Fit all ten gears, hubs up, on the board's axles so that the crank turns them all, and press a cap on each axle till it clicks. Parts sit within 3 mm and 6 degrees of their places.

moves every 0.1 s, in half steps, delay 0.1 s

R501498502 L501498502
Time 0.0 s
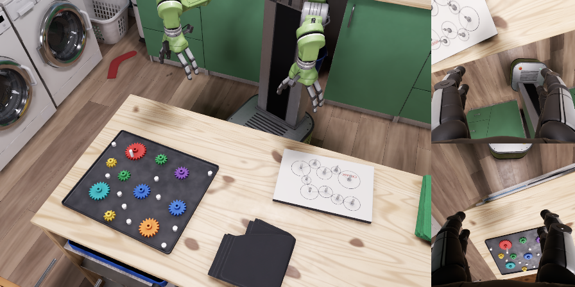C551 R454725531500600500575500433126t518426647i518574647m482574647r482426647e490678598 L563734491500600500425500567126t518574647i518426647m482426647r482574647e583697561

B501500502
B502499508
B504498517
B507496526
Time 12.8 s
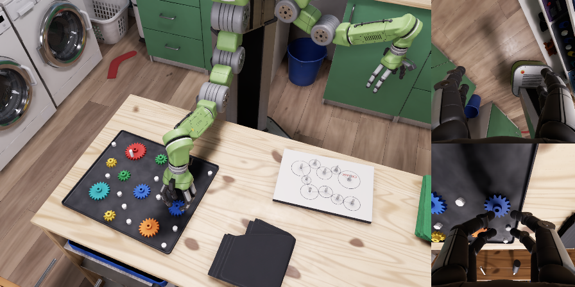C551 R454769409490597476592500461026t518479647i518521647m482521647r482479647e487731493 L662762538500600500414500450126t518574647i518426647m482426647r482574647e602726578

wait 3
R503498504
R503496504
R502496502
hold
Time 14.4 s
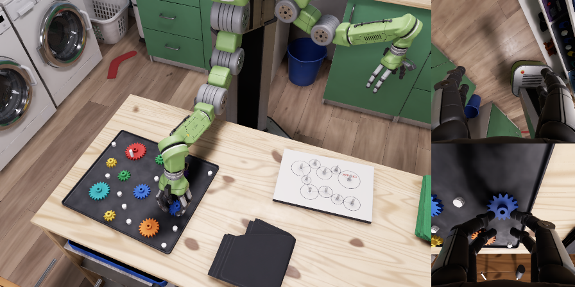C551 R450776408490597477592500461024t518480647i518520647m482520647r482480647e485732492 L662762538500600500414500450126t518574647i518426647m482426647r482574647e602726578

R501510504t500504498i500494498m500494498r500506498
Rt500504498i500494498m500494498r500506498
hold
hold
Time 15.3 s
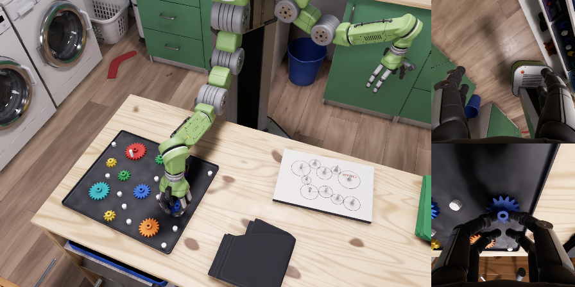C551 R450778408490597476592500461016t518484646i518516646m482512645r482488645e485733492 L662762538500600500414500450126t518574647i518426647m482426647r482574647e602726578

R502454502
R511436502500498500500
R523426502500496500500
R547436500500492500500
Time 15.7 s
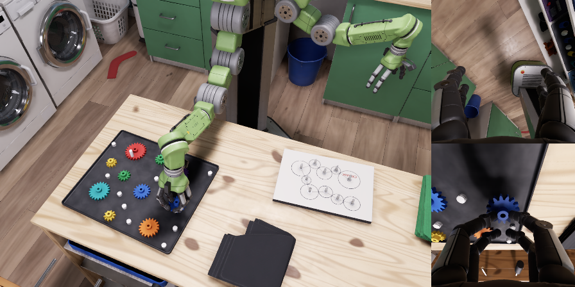C551 R450769408490597476592500461016t518484646i518516646m482512645r482488645e485730491 L662762538500600500414500450126t518574647i518426647m482426647r482574647e602726578

R567454499500486498500
R579472499502484500500
R585482500500484500500
R587492500500484500500
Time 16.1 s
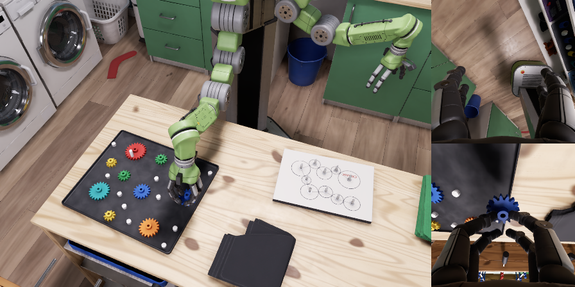C551 R463759407492597475595500469016t518484646i518516646m482512645r482488645e489727491 L662762538500600500414500450126t518574647i518426647m482426647r482574647e602726578

R587496500500482498500
R585498500502482498500
R585500500502482500500
R585498500500482500500
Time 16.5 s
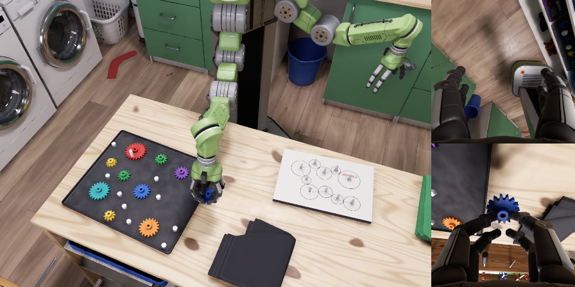C551 R481758407495597475598500481016t518484646i518516646m482512645r482488645e496728493 L662762538500600500414500450126t518574647i518426647m482426647r482574647e602726578

R587498500500482498500
R587498500500484498500
R587498500500484500500
R585498500500482500500
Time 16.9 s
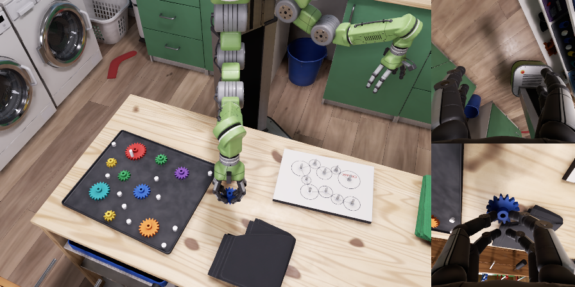C551 R499758406498597474600500493016t518484646i518516646m482512645r482488645e502729493 L662762538500600500414500450126t518574647i518426647m482426647r482574647e602726578

R585498500500482498500
R585498500500482498500
R587498500500482498500
R585498500500484500500
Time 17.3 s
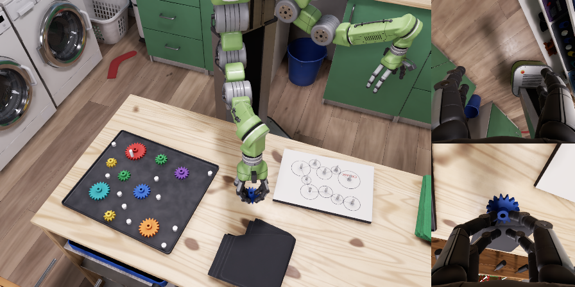C551 R517759406501597474600500506016t518484646i518516646m482512645r482488645e508729492 L662762538500600500414500450126t518574647i518426647m482426647r482574647e602726578

R585498500500484500500
R585498500500482498500
R585498502500482498500
R585498502498482498500
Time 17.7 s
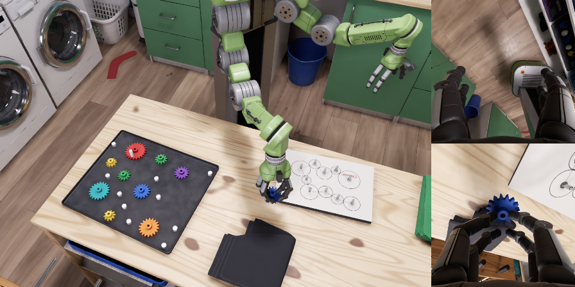C551 R535759406504597475598500518016t518484646i518516646m482512645r482488645e515728490 L662762538500600500414500450126t518574647i518426647m482426647r482574647e602726578

R585496500498484498500
R585498500500484500500
R585498500500482500500
R585498500500482498500
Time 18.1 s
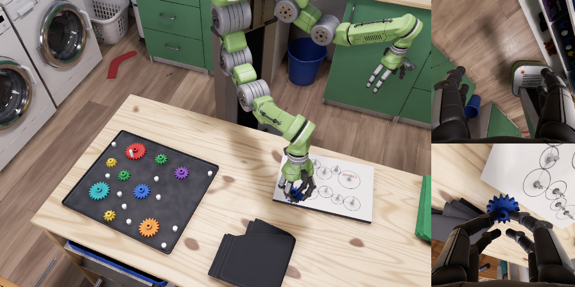C551 R553758405507597476596500529016t518484646i518516646m482512645r482488645e523726488 L662762538500600500414500450126t518574647i518426647m482426647r482574647e602726579

R585498500500482498500
R584498502500482498500
R584498502498482498500
R585496500498484498500
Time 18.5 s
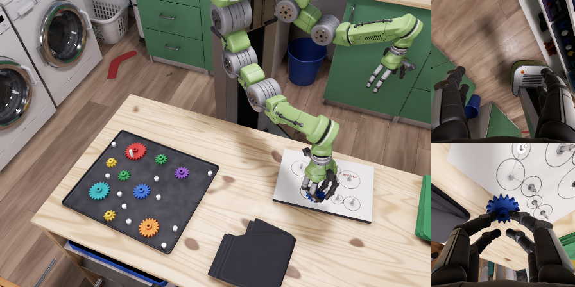C551 R571759405510597477591500541016t518484646i518516646m482512645r482488645e531722485 L662762538500600500414500450126t518574647i518426647m482426647r482574647e602726579

R585498500500484498500
R585500500500482498500
R581504501498482500500
R573508502498484498500
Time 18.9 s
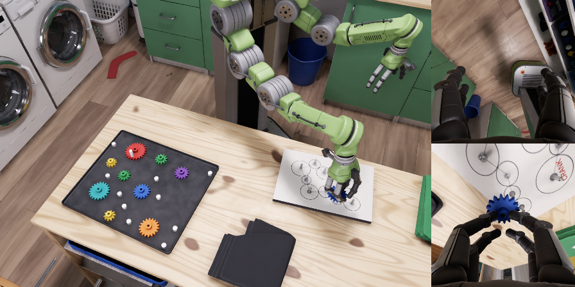C551 R589759405513597479585500552016t518484646i518516646m482512645r482488645e540717481 L662762538500600500414500450126t518574647i518426647m482426647r482574647e602726579

R559514502500488498500
R536516500500492498500
R518514499
R504508501
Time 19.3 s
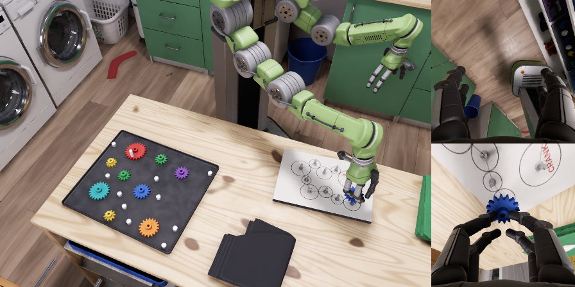C551 R602762405515597480580500559016t518484646i518516646m482512645r482488645e547712479 L662762538500600500414500450126t518574647i518426647m482426647r482574647e602726579

R498502502
hold
hold
R498498500
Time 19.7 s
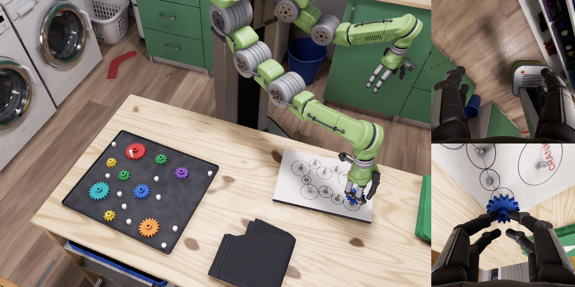C551 R603763405515597480580500560016t518484646i518516646m482512645r482488645e547712479 L662762538500600500414500450126t518574647i518426647m482426647r482574647e602726579

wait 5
R494498503
hold
hold
R498498500
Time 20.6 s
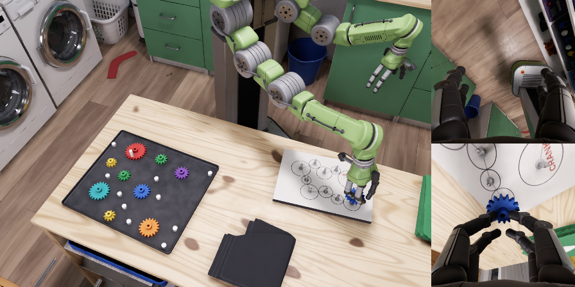C551 R602763405515597479580500560016t518484646i518516646m482512645r482488645e547713480 L662762538500600500414500450126t518574647i518426647m482426647r482574647e602726579

hold
hold
R498504502
R498508502
R498514502
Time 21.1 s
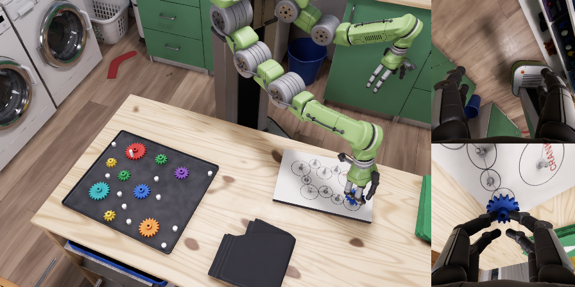C551 R602764405515597480580500560016t518484646i518516646m482512645r482488645e547713479 L662762538500600500414500450126t518574647i518426647m482426647r482574647e602726579

R498516500
R498520502
R498520502
R498522502
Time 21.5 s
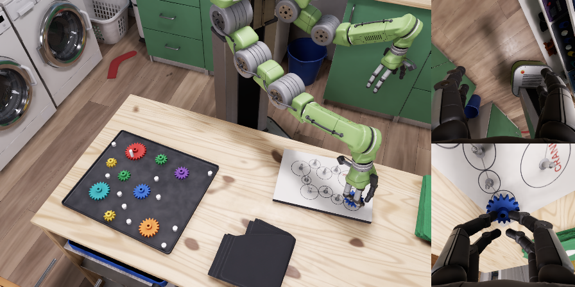C551 R603768405515597480580500560016t518484646i518516646m482512645r482488645e547714480 L662762538500600500414500450126t518574647i518426647m482426647r482574647e602726579

R498524500
R498522500
R498520502
R498512502
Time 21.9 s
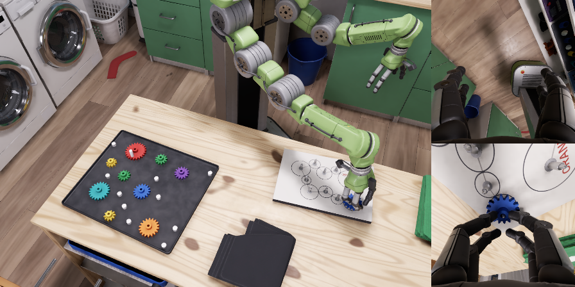C551 R603773405515597480580500560016t518484646i518516646m482512645r482488645e547716480 L662762538500600500414500450126t518574647i518426647m482426647r482574647e602726579

hold
hold
R496498501t500501500i500497499
R496494501t501500500i500499500
R498492500t500499500i500501500m500501500r500499500
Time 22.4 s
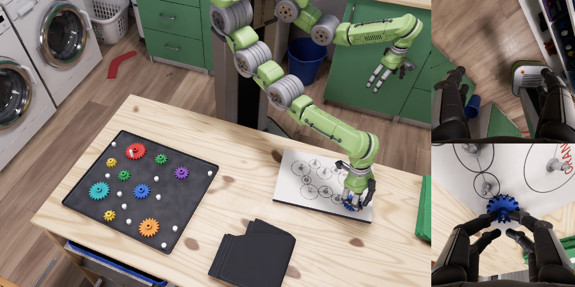C551 R603773405515597480580500560017t518484646i518517646m482512645r482488645e547716480 L662762538500600500414500450126t518574647i518426647m482426647r482574647e602726579

R498490502t500498500i500502500m500502500r500498500
R498478502t500497500i500502500m500503500r500497500
R494466503i500503500m500503500r500497500
R485446507500502500500t500498500i500502500m500505501r500495501
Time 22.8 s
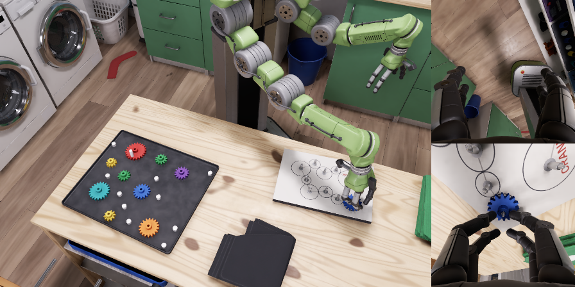C551 R603770405516597479580500560022t519481646i518519646m482514645r482486645e547716480 L662762538500600500414500450126t518574647i518426647m482426647r482574647e602726579

R467436511500508500500m500505501r500495501
R439442522500516500500m500505501r500495501
R410462531500522500500t500499500
R395482538500526502500m500502501r500498501
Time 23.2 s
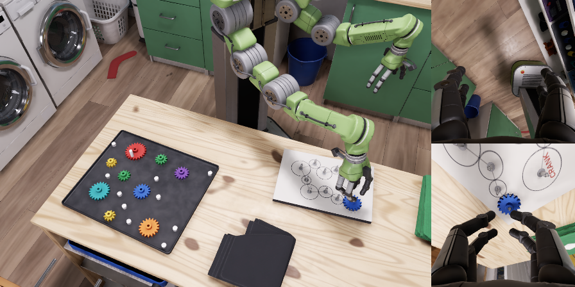C551 R594759408514596478585500553025t519480646i518520646m482519646r482481646e543717482 L662762538500600500414500450126t518574647i518426647m482426647r482574647e602726579

R391492538502526502500
R391500538502526502500i500501500
R390502536502528502500
R391502538502528502500
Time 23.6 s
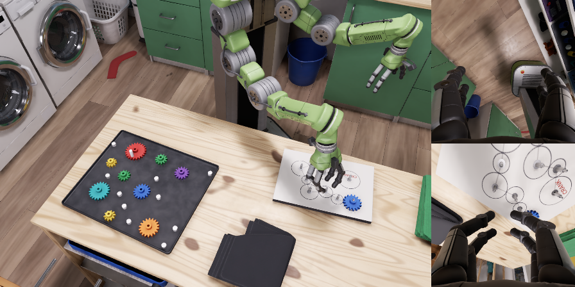C551 R572758415510596475593500537026t519479646i518521646m482521647r482479647e531727491 L662762538500600500414500450126t518574647i518426647m482426647r482574647e602726579

R391500538502528502500
R391500538502526502500
R391500538502526502500
R391500538502528502500
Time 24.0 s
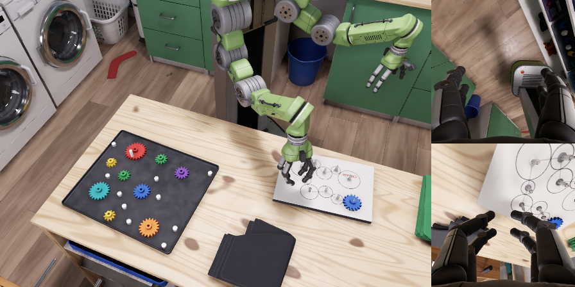C551 R550758423506596474598499519026t519479646i518521646m482521647r482479647e520733501 L662762538500600500414500450126t518574647i518426647m482426647r482574647e602726578

R391500538502528502500
R391502538502528502500
R391502538502528502500
R390500536501528504500
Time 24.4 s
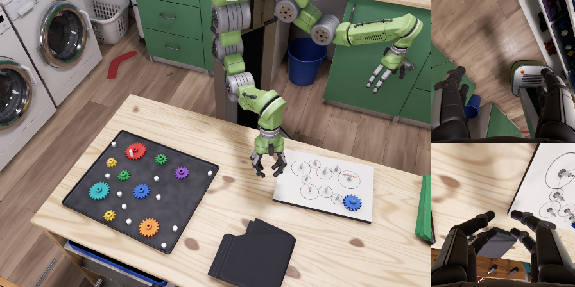C551 R527758431501596474600499500026t519479646i518521646m482521647r482479647e511736511 L662762538500600500414500450126t518574647i518426647m482426647r482574647e602726578

R390500534500528502500e472498539
R387500531502528502500e475496533
R387500527502528502500e478496526 Le500502500
R387502525502528502500
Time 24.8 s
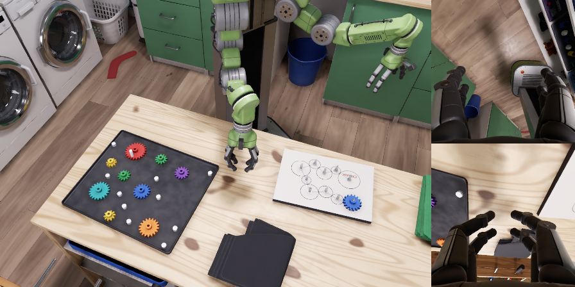C551 R505758437496597474598499481026t519479646i518521646m482521647r482479647e505736519 L662762538500600500414500450126t518574647i518426647m482426647r482574647e602726578

R386502523500526502500
R387500525500526502500
R387500529500526502500
R388500533500526502500
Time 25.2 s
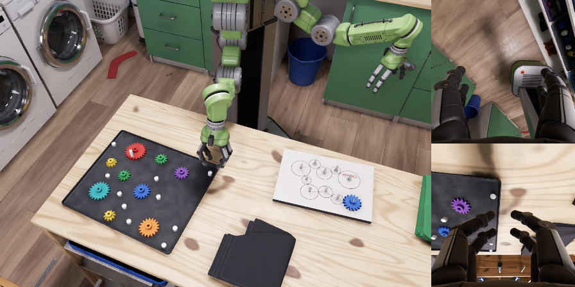C551 R482758442491597476593499463026t519479646i518521646m482521647r482479647e501736522 L662762538500600500414500450126t518574647i518426647m482426647r482574647e602726578

R391500538500526502500
R394500544500526502500
R395500550502526502500
R398502555502526502500
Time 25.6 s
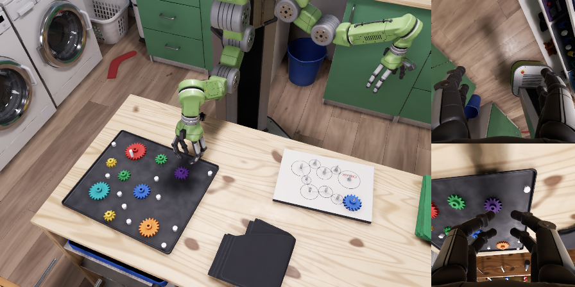C551 R460758450487597477585499447026t519479646i518521646m482521647r482479647e497737523 L662762538500600500414500450126t518574647i518426647m482426647r482574647e602726578

R402506559500526502500
R410518557500526502500
R419528552500524502500
R441540538500518502500
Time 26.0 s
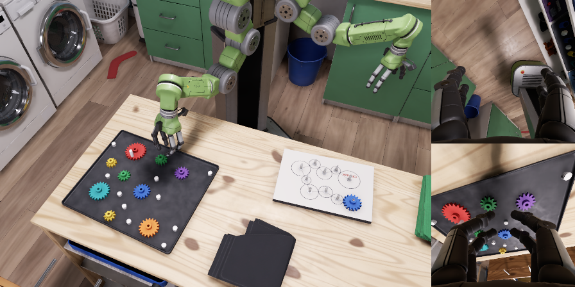C551 R440760461483597481574499433026t519479646i518521646m482521647r482479647e494737525 L662762538500600500414500450126t518574647i518426647m482426647r482574647e602726578

R461546525500512502500
R482538513
R493524505
R498512502
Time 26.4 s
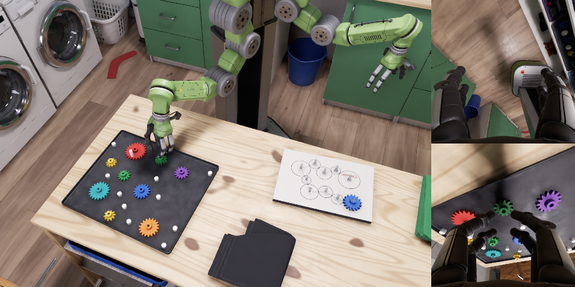C551 R433769466482597482569500428026t519479646i518521646m482521647r482479647e493742526 L662762538500600500414500450126t518574647i518426647m482426647r482574647e602726578

hold
hold
hold
R500498502
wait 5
R500500500
hold
R502500502
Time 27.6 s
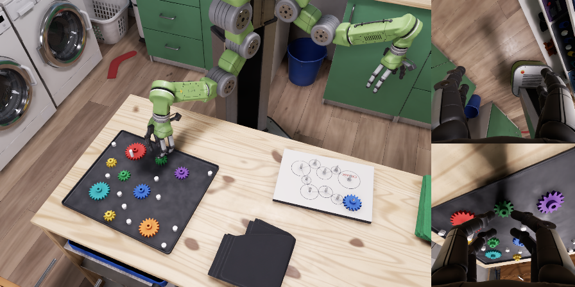C551 R433770465481597482569500427026t519479646i518521646m482521647r482479647e493743526 L662762538500600500414500450126t518574647i518426647m482426647r482574647e602726578

hold
hold
R490512489
R480526479
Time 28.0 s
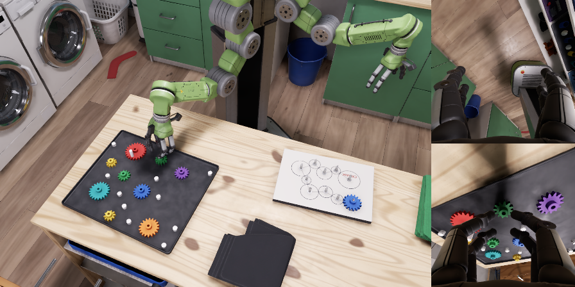C551 R433770465481597482569500427026t519479646i518521646m482521647r482479647e493743527 L662762538500600500414500450126t518574647i518426647m482426647r482574647e602726578

R483532483
R490530491t500502500i500498500m500497500r500503500
R498524498t500505500i500495500m500495500r500505500
R500516502m500495500r500505500
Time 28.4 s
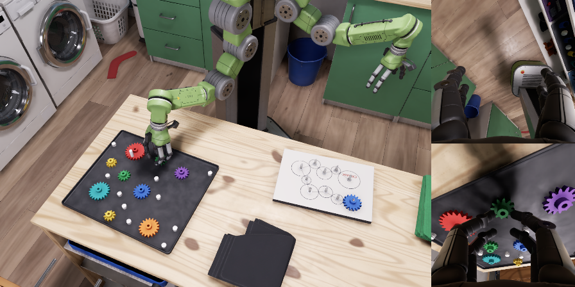C551 R430777462481597482569500427024t519480646i518520646m482519647r482481647e491745524 L662762538500600500414500450126t518574647i518426647m482426647r482574647e602726578

Rt500502500i500498500m500499500r500501500
Rt500503499i500495498m500494498r500505498
Rm500495498r500505498
hold
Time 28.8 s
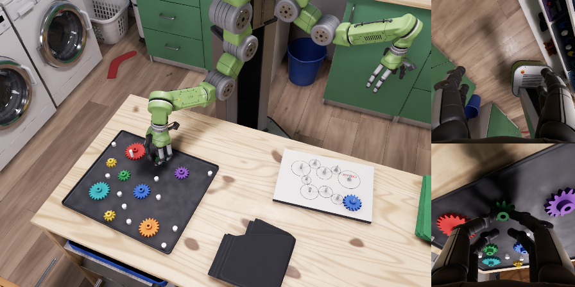C551 R431778462481597482569500427018t519484646i518517646m482514646r482486646e492746525 L662762538500600500414500450126t518574647i518426647m482426647r482574647e602726578

hold
R498496502m500499500
R498488502
R500472500
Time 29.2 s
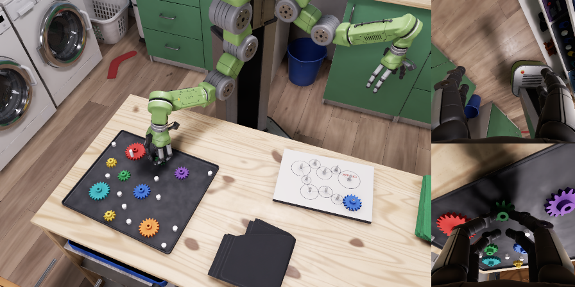C551 R430777462481597482569500428017t519484646i518517646m482511645r482489645e492746525 L662762538500600500414500450126t518574647i518426647m482426647r482574647e602726578

R502458500
R508440499
R519430495500498500500
R540436485500494500500
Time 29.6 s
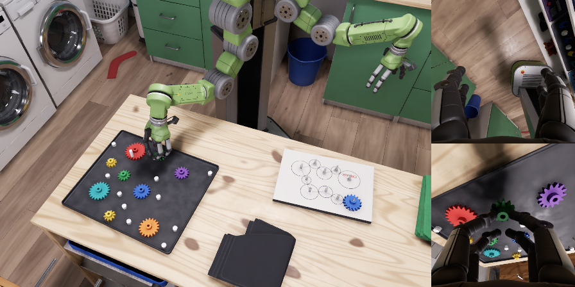C551 R431768462481596482569500428017t519484646i518517646m482511645r482489645e491743523 L662762538500600500414500450126t518574647i518426647m482426647r482574647e602726578

R559452478502490500500
R572470472502488498500
R576482469500486498500
R576492467500486498500
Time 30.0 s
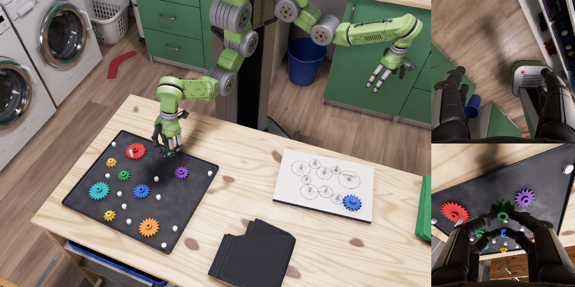C551 R444759457482597481574500433017t519484646i518517646m482511645r482489645e493738522 L662762538500600500414500450126t518574647i518426647m482426647r482574647e602726578

R578498467500486500500
R578500467500488500500
R578500469500488498500
R578500471500488498500
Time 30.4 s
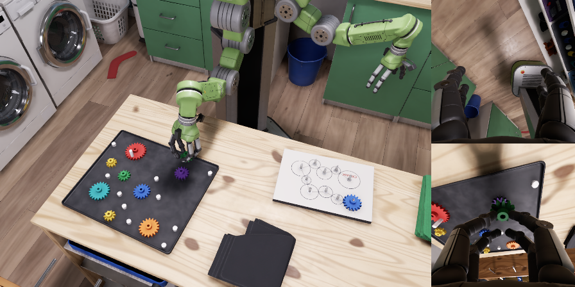C551 R460759449483597480580501440017t519484646i518517646m482511645r482489645e497738522 L662762538500600500414500450126t518574647i518426647m482426647r482574647e602726578

R579498473500486498500
R581498474498486498500
R581498476498488498500
R582500480500488498500
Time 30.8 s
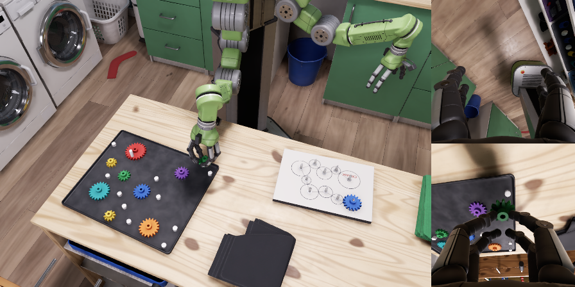C551 R477759443486597478585501447017t519484646i518517646m482511645r482489645e500738521 L662762538500600500414500450126t518574647i518426647m482426647r482574647e602726578

R580498483500486498500
R580498483500486498500
R582498480500486498500
R582500480500488498500
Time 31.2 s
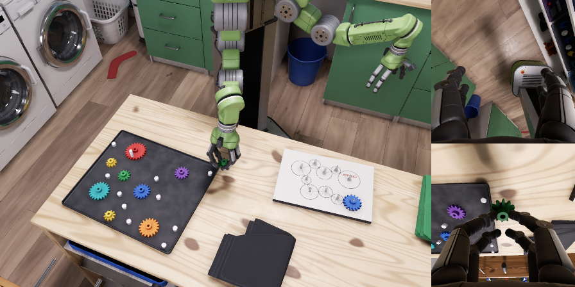C551 R494759439488597477589501455017t519484646i518517646m482511645r482489645e503738520 L662762538500600500414500450126t518574647i518426647m482426647r482574647e602726578

R582498480500488500500
R582498480500486500500
R580498479498486498500
R579498477498486498500
